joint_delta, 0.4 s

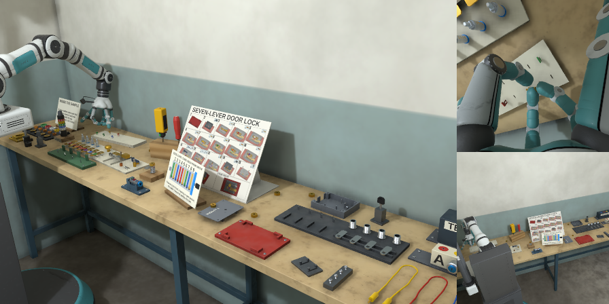R joints -9 68 57 3 70 11, 679 116 63, -27 1 -96, 96 -5 -27, 11, tips 0 -13 131, 109 -35 133, 8 11 132, -8 11 132, -105 -34 135. Torso joints 748. Base. Camera -875 -1740 750, 77 53 -35, 55 -83 -5

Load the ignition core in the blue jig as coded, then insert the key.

R560378691488435450499t500500500i500500500m500501500r500500500l500500500 B500500500
